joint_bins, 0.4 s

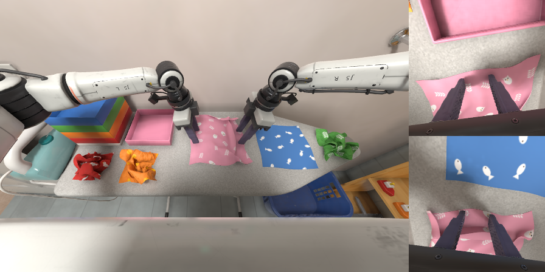R joints 103 40 -119 101 -75 58 -37, 462 -148 895, 0 21 -98, -100 -1 0, 50. L joints 83 26 -92 93 -92 74 -23, 465 35 895, 0 -21 -98, 100 -1 0, 51. Torso joints 387. Base. Head 0 55. Camera 141 0 1346, 58 0 -82, 0 -100 0

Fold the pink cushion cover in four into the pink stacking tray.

128 128 128 128 128 128 128 99 128 134 128 131 128 128 125 101 128 128 128 128 128 128
